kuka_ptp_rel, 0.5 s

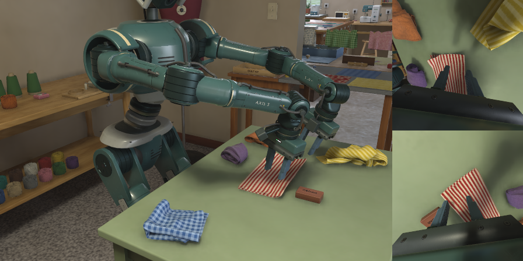R joints 88 15 -105 69 107 -80 -22, 498 -56 875, -22 6 -97, -93 29 22, 41. L joints 79 22 -90 58 -85 99 110, 513 169 869, -36 1 -93, 89 -28 -35, 38. Torso joints 394. Base. Camera 849 -977 1362, -52 78 -35, 83 55 -2

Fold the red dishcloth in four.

R: PTP_REL {A1 6.39, A2 3.25, A3 -4.80, A4 21.70, A5 -8.87, A6 9.67, A7 37.74}
R: GRIP(49.8)
L: PTP_REL {A1 0.54, A2 -2.31, A3 0.46, A4 2.49, A5 -0.92, A6 -0.78, A7 -13.62}
L: GRIP(47.8)
